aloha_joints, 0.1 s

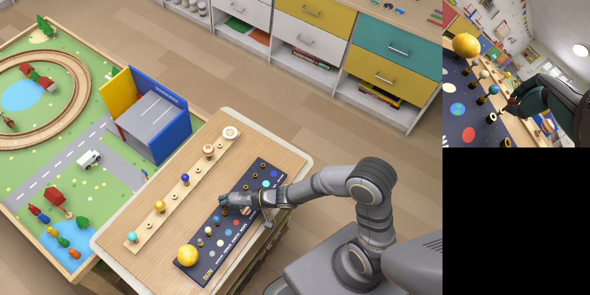R joints 5 17 24 139 -37 -40 10, 429 227 859, 33 35 -88, 60 64 48, 11, tips 13 28 104, 17 53 105, 4 50 105. Torso joints 474. Base. Camera 17 453 1970, 47 -25 -85, -53 -85 -4
[0.090, 0.288, 0.420, 2.427, -0.637, -0.701, 0.179, 0.14, 0.013, 0.028, 0.104, 0.017, 0.053, 0.105, 0.004, 0.050, 0.105, 0.474, 0.000, 0.000, 0.000]

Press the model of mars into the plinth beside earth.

[0.089, 0.289, 0.420, 2.426, -0.637, -0.699, 0.179, 0.00, 0.013, 0.037, 0.101, 0.017, 0.046, 0.103, 0.003, 0.047, 0.104, 0.474, 0.000, 0.000, 0.000]
